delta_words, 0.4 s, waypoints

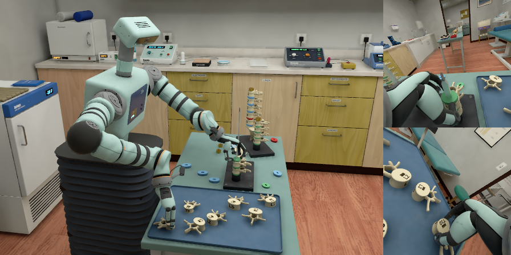R -78 699 961, 1 100 0, 23 0 -97, 21, tips 13 16 105, 13 62 106, 5 37 62. L 168 622 1240, 19 86 -47, -92 0 -38, 18, tips 14 -18 91, 15 -59 92, 5 -38 53. Base. Camera 724, 0 36 93, 100 1 0

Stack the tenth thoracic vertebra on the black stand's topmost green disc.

R right 1 up 1 tipaway 0 close 17t500513497i501486497m500500498 L left 5 up 12 away 4 tipaway 1 open 8t499505500i499494500m500501505 B500501499
